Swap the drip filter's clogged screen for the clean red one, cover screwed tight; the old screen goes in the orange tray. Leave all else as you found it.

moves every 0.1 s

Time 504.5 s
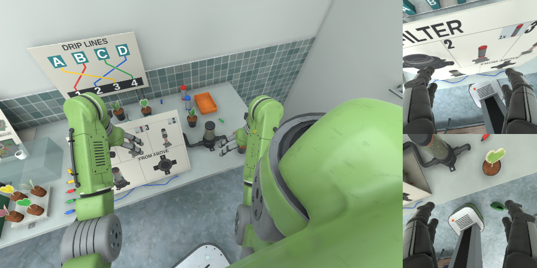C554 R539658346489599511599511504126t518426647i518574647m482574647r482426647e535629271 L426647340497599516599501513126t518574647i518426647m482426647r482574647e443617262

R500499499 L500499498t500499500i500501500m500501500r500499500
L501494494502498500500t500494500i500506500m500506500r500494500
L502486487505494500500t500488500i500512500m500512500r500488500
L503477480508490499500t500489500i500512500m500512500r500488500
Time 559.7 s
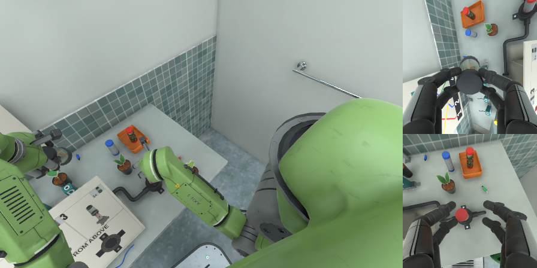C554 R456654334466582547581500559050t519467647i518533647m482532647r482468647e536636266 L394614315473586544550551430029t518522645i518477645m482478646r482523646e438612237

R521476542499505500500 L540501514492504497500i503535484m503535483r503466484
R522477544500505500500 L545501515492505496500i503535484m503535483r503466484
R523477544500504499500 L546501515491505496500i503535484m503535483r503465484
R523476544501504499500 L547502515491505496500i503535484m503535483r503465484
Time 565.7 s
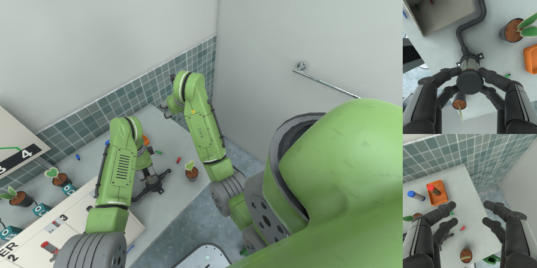C554 R477632378474582550589500546050t519467647i518533647m482533647r482467647e522626291 L449667329501600501470500595029t519522645i518477645m482478646r482523646e452604251

Re500497500 L500501498500555500500i503535484m503534483r503465483e499504501
L500501498500555499500i503535484m503534483r503465483
L500501498500556499500i503535484m503534483r503465483e499500502
L500501498501556499500i503535484m503534483r503465483
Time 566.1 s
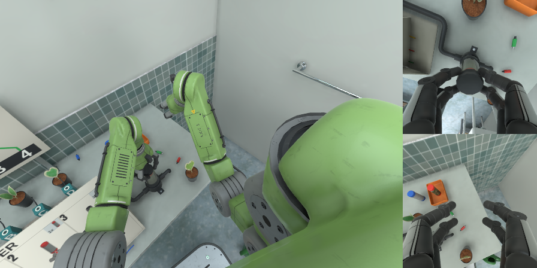C554 R477631378474582550589500546050t519467647i518533647m482533647r482467647e522626291 L449666329502600500550499586029t519522645i518477645m482478646r482523646e452604252

L500501498500555500500t499482493i503527490m503527489r503473489e500500502
L500501498500555500500t500494498i501510497m501510497r501490497
Re499499501 L500501498500553499500t500501500i500500501m500499500r500501500e500503502
L500501498500544499500t500501500i500499500m500499500
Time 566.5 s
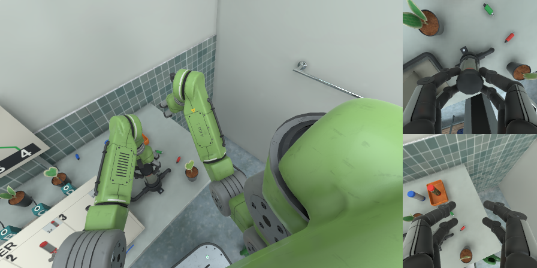C554 R477630378474582550589500546050t519467647i518533647m482533647r482467647e521625291 L448665329501600499597499525032t519524645i518475646m482476646r482525646e452603252

L500501498500530500500t500501500i500499500m500499500r500501500
L500501498500506500500t500502500i500498500m500498500r500501500
L500501498500482500500t499504500i500497500m500496500r500504500e500499501
L500501498500462500500t499504500i500497500
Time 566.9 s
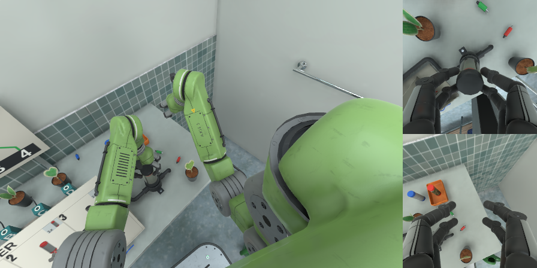C554 R477631378474582550589500546050t519467647i518533647m482533647r482467647e522625291 L449666329501600499596499528039t519527645i518472646m482473646r482527646e452603252

L500499498500450500500
L500499498500446501500t501500500
L500499499500445501500t500501500i500499500m500498500r500501500
L500500499500445501500t500501501r500502501
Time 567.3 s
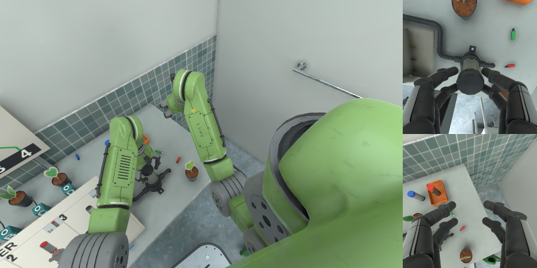C554 R477631378474582550589500546050t519467647i518533647m482533647r482467647e522625291 L449667329501600500545500589042t519529645i518471646m482471646r482529646e452607252

L500499499500445501500t500502501i500499500m500498500
L500499499500445500500i500499501
L500499499500446500500
L500500499500446501500
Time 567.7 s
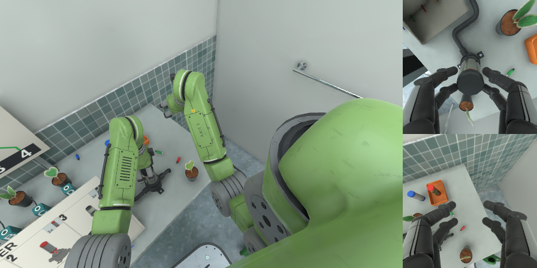C554 R477631378474582550589500546050t519467647i518533647m482533647r482467647e522625291 L449666329500600500465500593045t519530646i518469647m482470646r482531647e452611252

L500500499500445501500
L500499498500444500500e499504502
L500499498500445500500
L500500499500446500500
